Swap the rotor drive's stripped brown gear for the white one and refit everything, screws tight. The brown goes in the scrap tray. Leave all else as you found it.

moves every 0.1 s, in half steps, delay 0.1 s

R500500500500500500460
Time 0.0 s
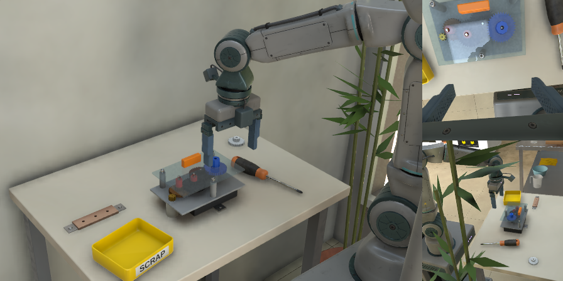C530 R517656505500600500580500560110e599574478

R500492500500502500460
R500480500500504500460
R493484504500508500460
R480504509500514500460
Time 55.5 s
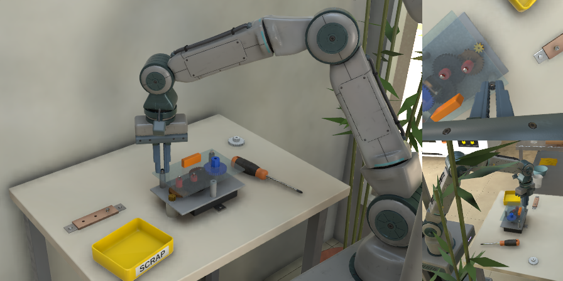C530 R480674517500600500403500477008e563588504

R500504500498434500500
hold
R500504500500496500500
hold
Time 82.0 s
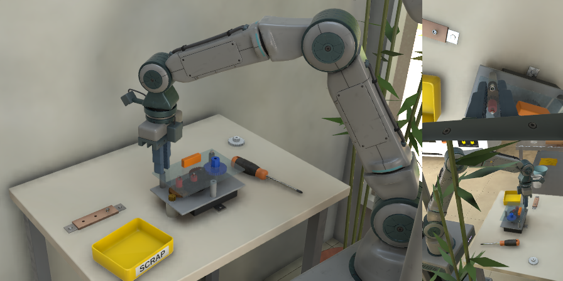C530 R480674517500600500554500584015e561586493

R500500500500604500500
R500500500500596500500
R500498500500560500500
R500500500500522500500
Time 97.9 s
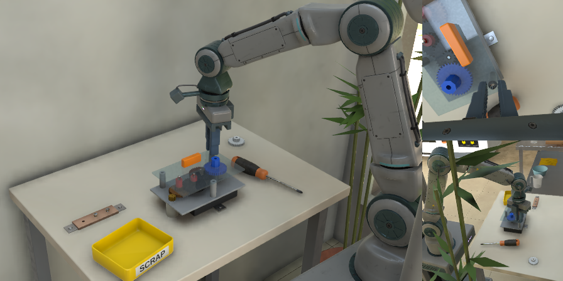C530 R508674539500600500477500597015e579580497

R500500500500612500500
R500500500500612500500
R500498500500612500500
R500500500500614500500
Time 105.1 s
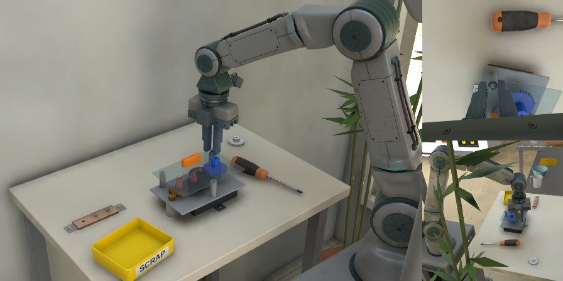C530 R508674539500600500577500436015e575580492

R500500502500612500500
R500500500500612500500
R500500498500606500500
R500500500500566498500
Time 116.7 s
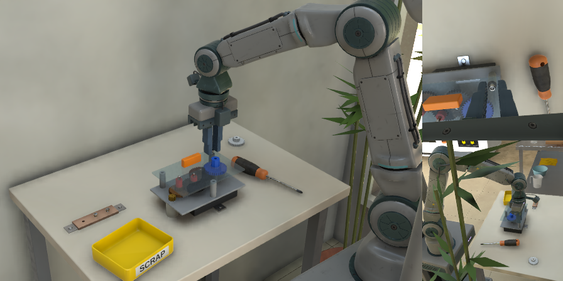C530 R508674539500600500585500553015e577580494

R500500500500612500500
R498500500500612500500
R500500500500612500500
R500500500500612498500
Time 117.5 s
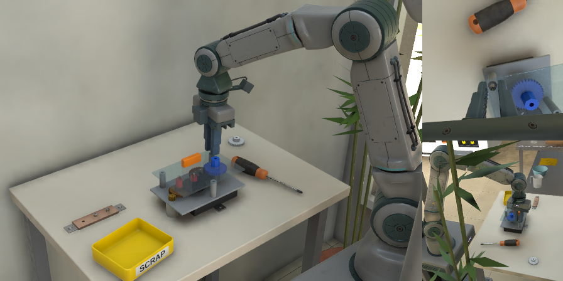C530 R508674539500600500544500410015e575580491

R500500500500606498500
R500500500500566498500
R500500500500524500500
hold
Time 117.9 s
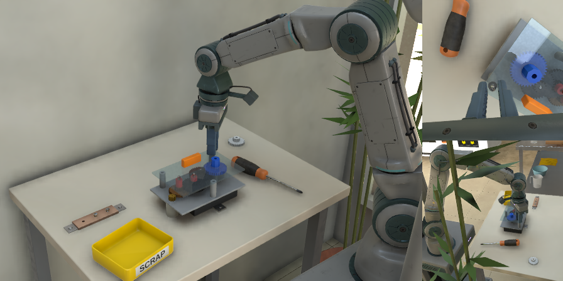C530 R509674539500600500477500403015e573580489

hold
R500498500500454500485
R500498500500408500500
R500500500500388502500
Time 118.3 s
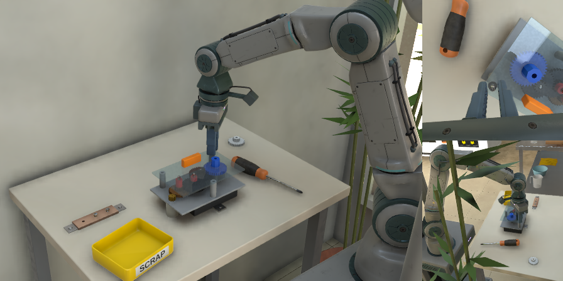C530 R508674539500600500487500401009e574580490

R500500500500386502500
R500500500500386502500
R500500500500388500500
R500500500500388500500
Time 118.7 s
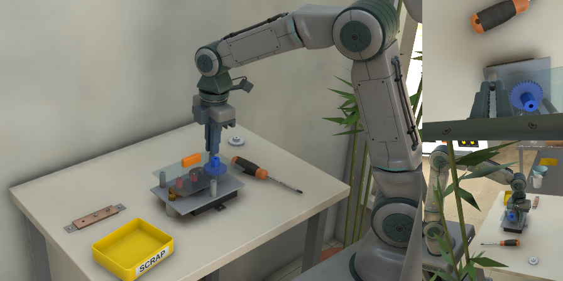C530 R508674539500600500565500424008e575580492

R502498500500388500500
R502498500500388500500
R502500500500386500500
R502500500500386500500
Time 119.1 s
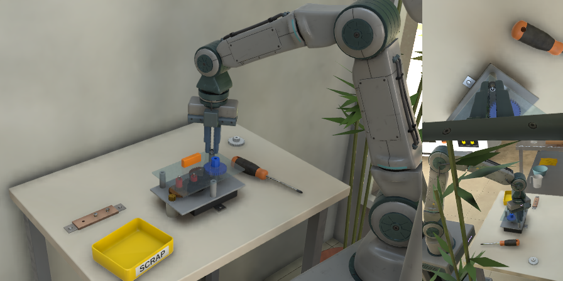C530 R508674539500600500600500496008e576580493

R502498500500388500500
R502498500500388500500
R502498500500388500500
R502500500500388500500
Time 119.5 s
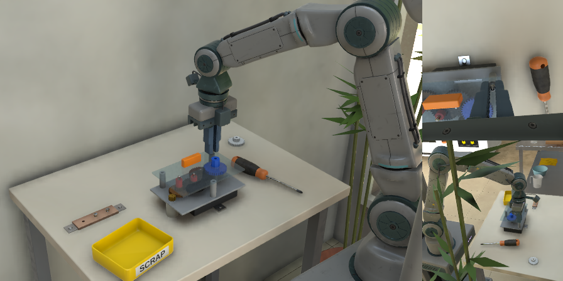C530 R508674539500600500570500571008e577580495

R502500500500386500500
R502500500500386500500
R502500500500388500500
R502500500500388500500
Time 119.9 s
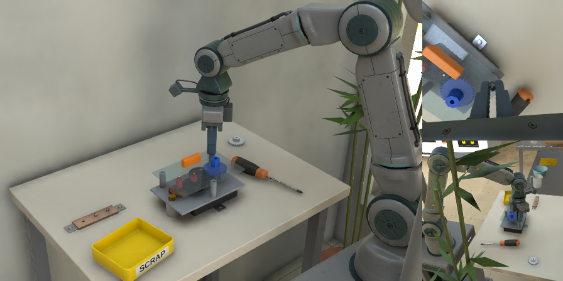C530 R508674539500600500494500600008e579580497

R502500501500388500500
R502500501500388500500
R502500501500386500500
R502500501500386500500
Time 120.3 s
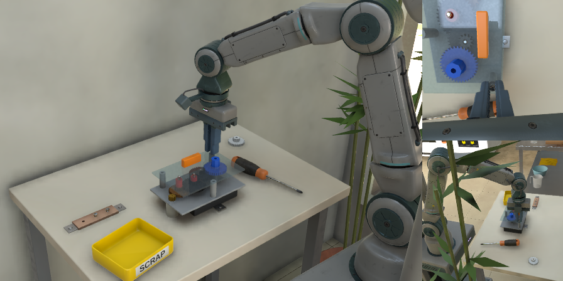C530 R508674539500600500423500563008e580580499

R500500502500388500500
R500500502500388500500
R500500502500388500500
R500500500500388500500
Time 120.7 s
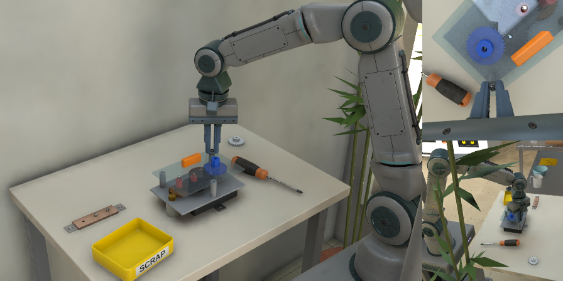C530 R508673539500600499401500485008e581580501

R500500500500394500500
R500498500500432502500e501500498
R500496500
hold
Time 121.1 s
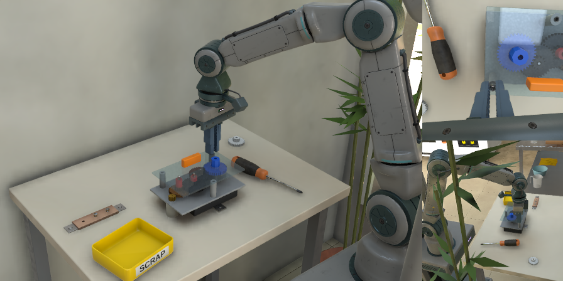C530 R508673539500600500434500425008e582580503

hold
hold
R500500500
R500498500
R500484500
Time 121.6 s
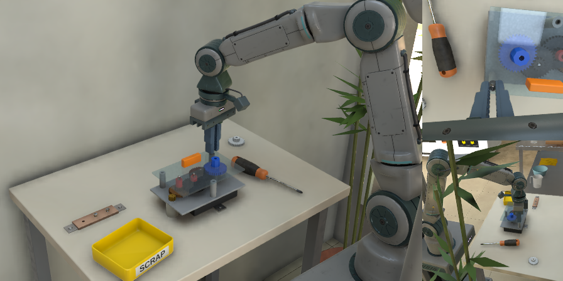C530 R508673539500600500435500424008e582580502

R498466499500502500500
R490452492500512500500
R478448485500522500500
R456460474500530498500
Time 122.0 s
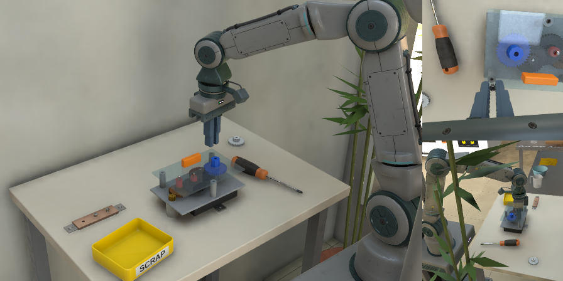C530 R507667538500600500432500427008e583580500

R439476462500534498500
R424494453500536500500
R423506449500538502500
R422514452500540500500
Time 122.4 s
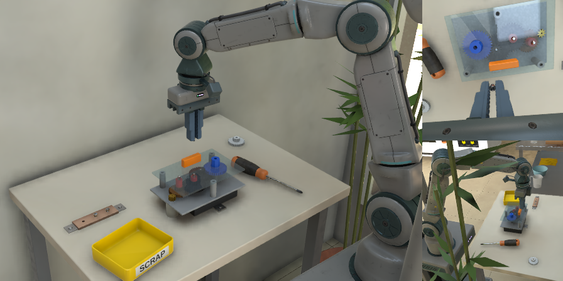C530 R495661531500600500416500445008e576582501

R422516452500540500500
R422516452500538500500
R424516451500538502500
R424516451500538502500
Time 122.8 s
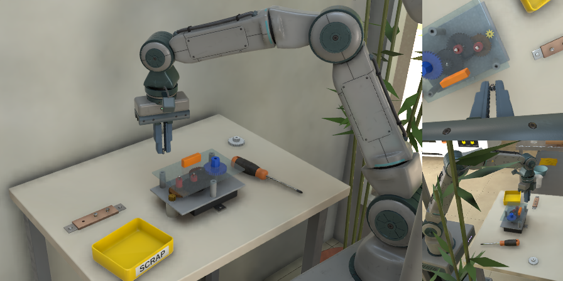C530 R479664520501600500404501471008e563587502

R424516451500538500500
R422516452500538500500
R422518452500538500500
R424520451500538502500
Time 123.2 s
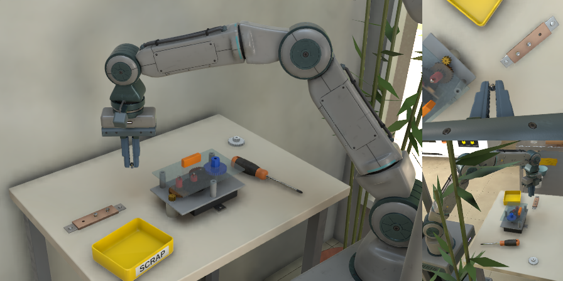C530 R462668510501600500400501499008e549596500

R426526453500538502500
R429538456500538500500
R436552460500538500500
R453564470500536500500
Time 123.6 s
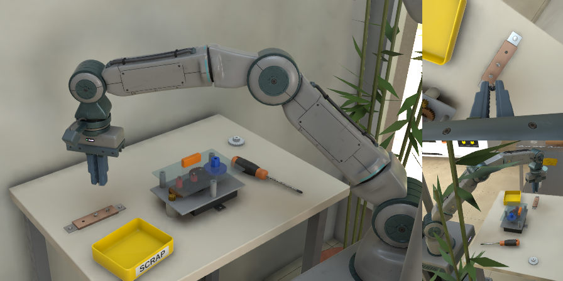C530 R446674499500600500404501528008e534608495

R470564481500532502500
R485552491500524502500
R495534497500512500500
R500514502500504500500
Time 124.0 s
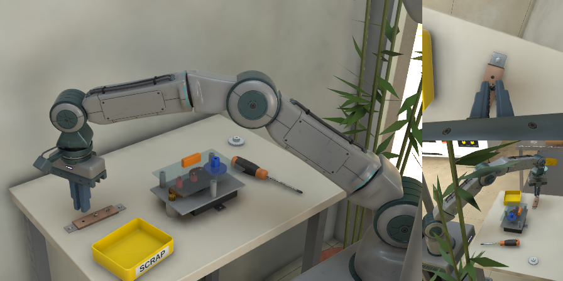C530 R439687495500600500413500549008e527616492

R500504502
hold
hold
R502504500
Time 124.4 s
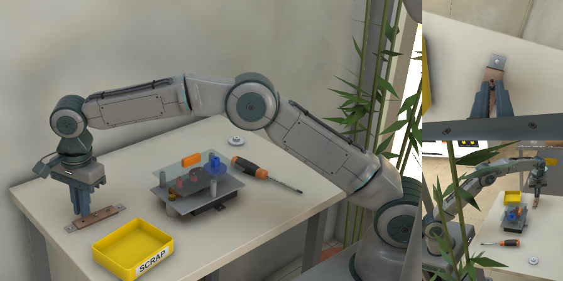C530 R439689495500600500414500551008e526617492

R502508500
R500510500
R500510500
R500510500
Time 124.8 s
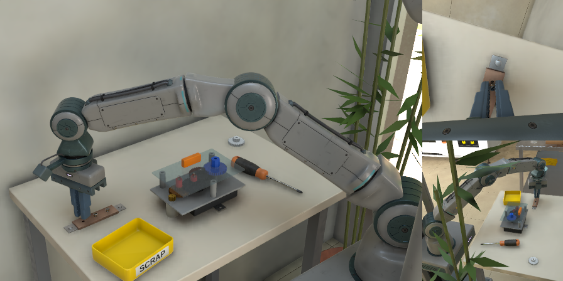C530 R439690495500600500414500551008e526617492

R502510500
R500508502
R500506502
hold
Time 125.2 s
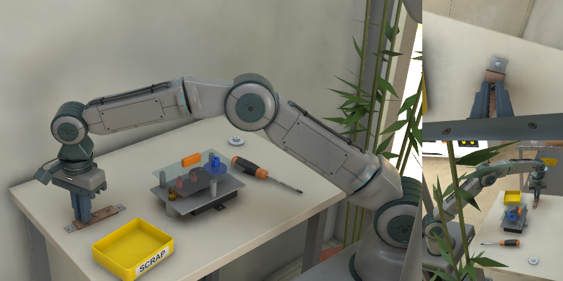C530 R439692495500600500414500550008e526618492

R500500500500502500510
R500500500500502500508
R500500500500500500500
hold
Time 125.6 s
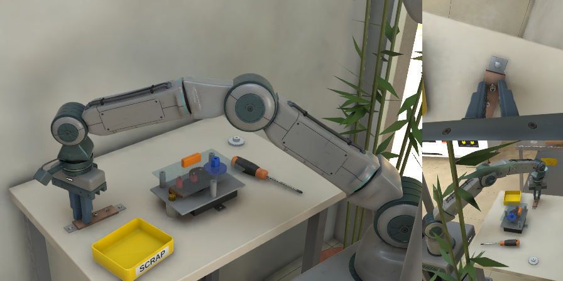C530 R439693495500600500414500551016e526618492

hold
hold
R502482500500500500510
R504462501500502500500
R512436505500506500500
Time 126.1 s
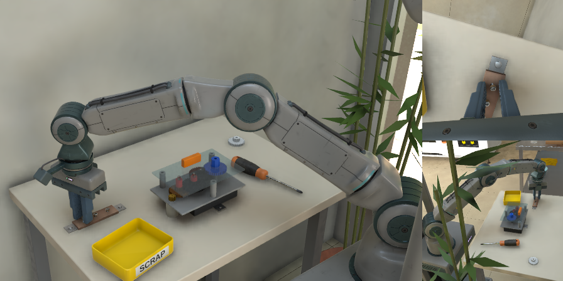C530 R439692495500600500414500551026e526618492

R524422513500510500500
R548422525500512500500
R569436536500514500500
R585454545500514500500
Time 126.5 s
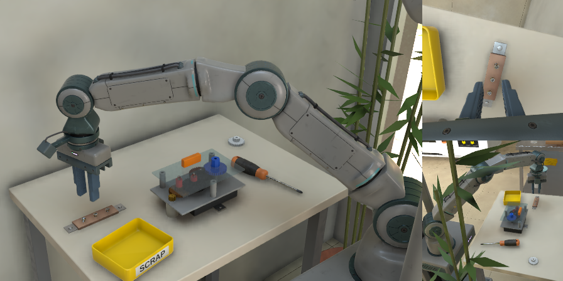C530 R444677497500600500417500556026e532609493

R593470549500514500500
R597476550500514500500e581434502
R598478552500514498500
R595478550500514498500
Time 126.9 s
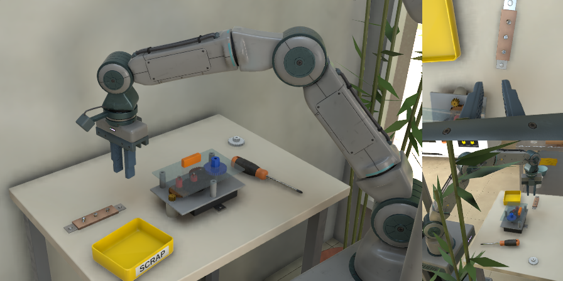C530 R463669508500600500424500565026e550593495

R596480552500514500500
R595482550500514500500
R593486549500514500500
R576502541500512498500
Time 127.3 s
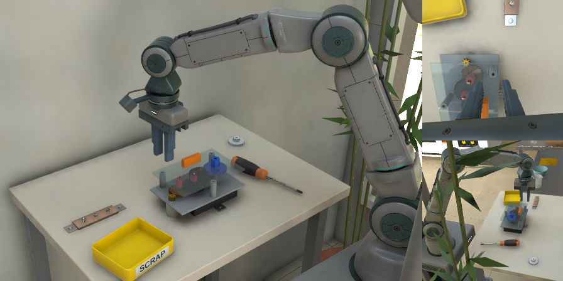C530 R484665519499600500431499572026e567584495

R555518530500510498500
R529530515
R512534505
R502532501500502500500
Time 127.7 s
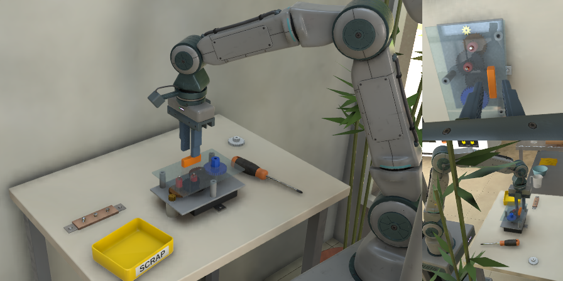C530 R496667525500600500436500577026e574581494

R500526500
R500514500
hold
R500500500
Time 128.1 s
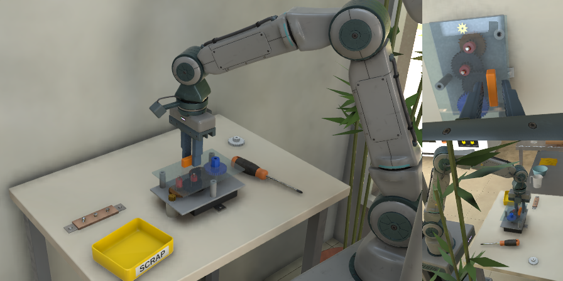C530 R496673525500600500437500578026e573581495

R500500500500500500474
hold
hold
hold
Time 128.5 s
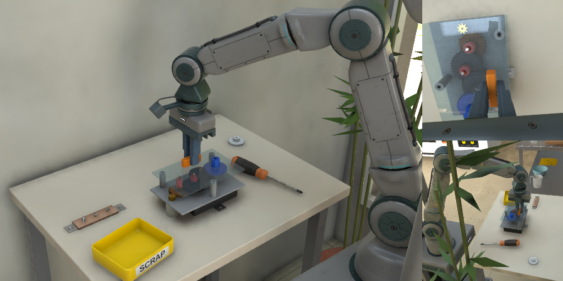C530 R496673525500600500437500578012e573581495

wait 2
R500484500
R498466500
R497446505
R492436510
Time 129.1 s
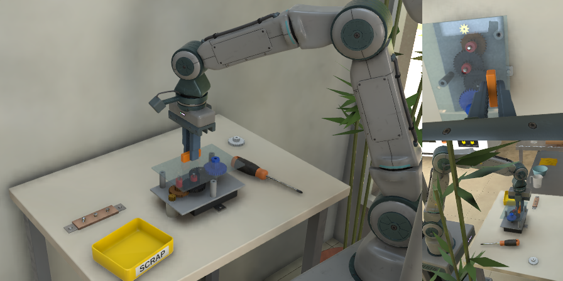C530 R496668525500600500437500578012e574581494

R478444526
R462464545
R446492565
R437510578
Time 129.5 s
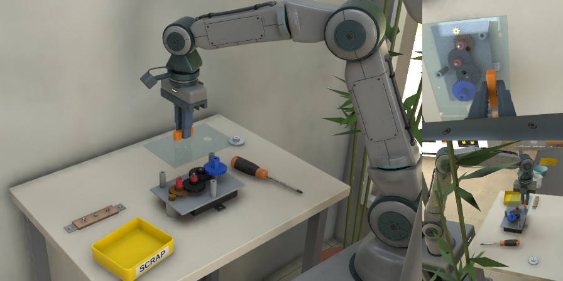C530 R490658532500600500437500578012e572582496

R436528580
R438542573
R446562563
R455578552
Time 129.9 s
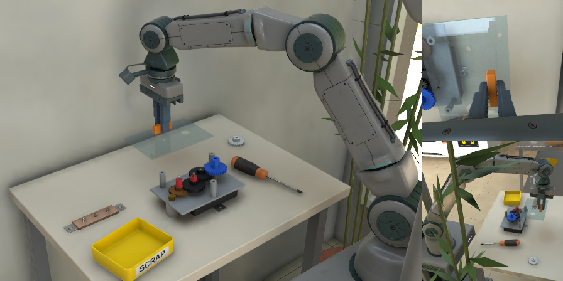C530 R477665549500600500437501578012e557593508

R468590537
R481592523
R491580513
R497560505
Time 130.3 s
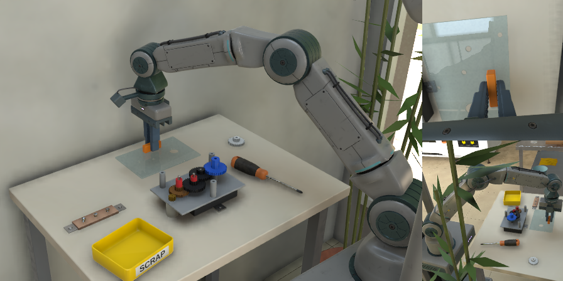C530 R471685556500600500437500578012e548603515

R500540500
R500524498
R500512500
R502504500500498500515
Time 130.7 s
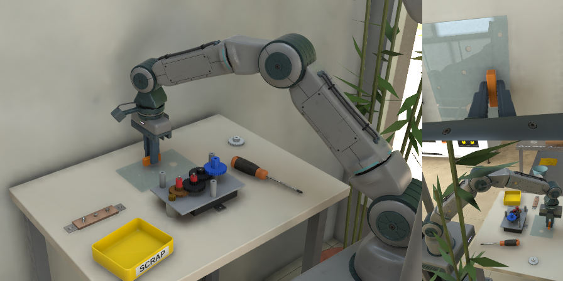C530 R471693556500600500437500578012e546606517

hold
hold
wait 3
R500484500
R500464498500500500504
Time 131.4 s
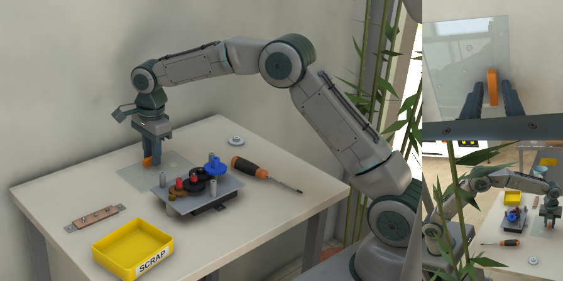C530 R471693556500600500436500577027e546606517

R505438495
R516422488
R536424472
R555438457
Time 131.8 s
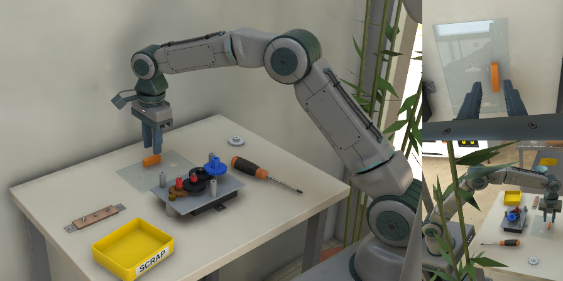C530 R472681555500600500436500577031e549602515

R571454445e563436447
R579464437
R582470432
R585472435
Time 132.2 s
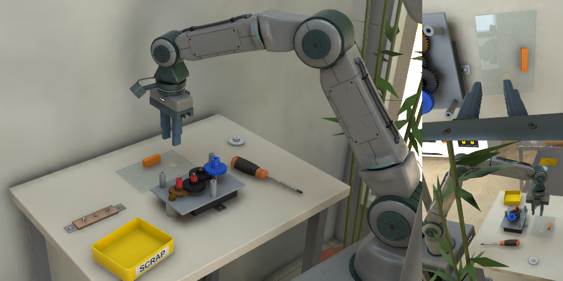C530 R486670544499600500436500577031e562588504

R585476435
R581482436
R565496447
R547512464
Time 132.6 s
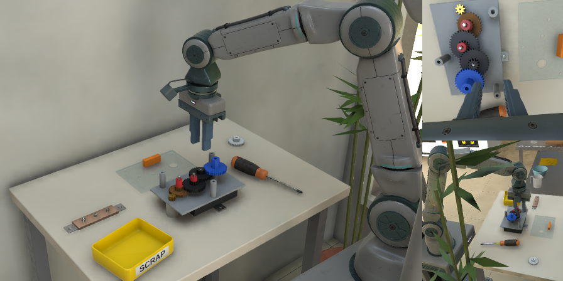C530 R504665530499600500436499577031e580579492

R524526482
R511532493
R501532498
R500528500
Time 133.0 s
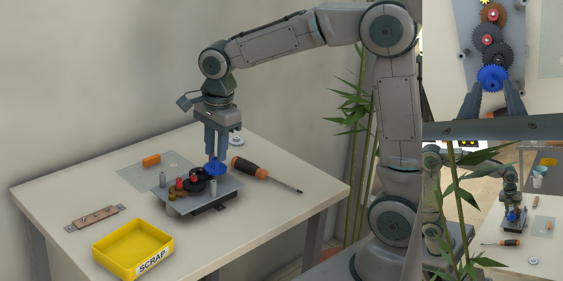C530 R510669525500600500436500577031e585577489

R500516500
hold
hold
R500498500500500500470
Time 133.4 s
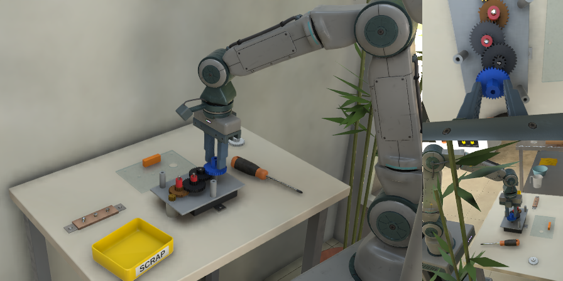C530 R510673525500600500436500577031e583578490

hold
hold
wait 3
R500486500
R502468500
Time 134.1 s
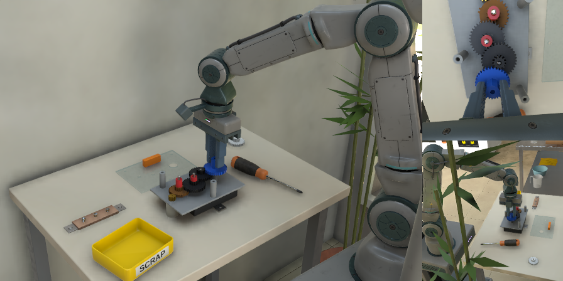C530 R510673525500600500436500577020e583577490

R505446497
R513434493
R529446484
R547468474
